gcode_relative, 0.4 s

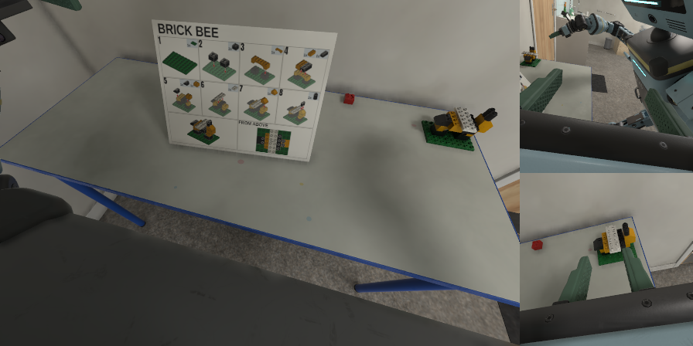R 620 -425 224, 83 -1 -55, -1 -100 1, 42. L 377 323 370, -13 -99 -7, -99 13 0, 110. Base. Camera 210 18 451, 52 14 -84, 26 -97 0

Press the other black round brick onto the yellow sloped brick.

M2
